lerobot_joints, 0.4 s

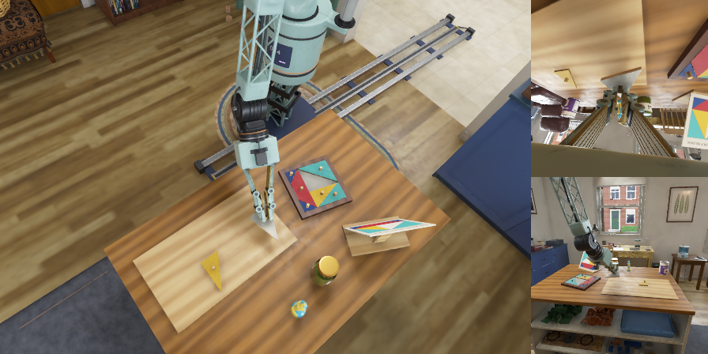R joints -16 50 115 -42 -35 13, 864 371 104, 49 54 -68, -74 67 -1, 9. Torso joints 172. Base. Camera 1285 527 1099, -46 -20 -86, -52 85 9
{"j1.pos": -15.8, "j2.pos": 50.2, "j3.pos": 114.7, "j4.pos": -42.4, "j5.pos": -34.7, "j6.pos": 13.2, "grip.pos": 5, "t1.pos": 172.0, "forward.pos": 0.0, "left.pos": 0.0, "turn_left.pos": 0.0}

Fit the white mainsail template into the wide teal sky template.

{"j1.pos": -13.5, "j2.pos": 50.1, "j3.pos": 115.1, "j4.pos": -67.5, "j5.pos": -39.6, "j6.pos": 18.7, "grip.pos": 4, "t1.pos": 172.0, "forward.pos": -0.1, "left.pos": 0.1, "turn_left.pos": 0.0}
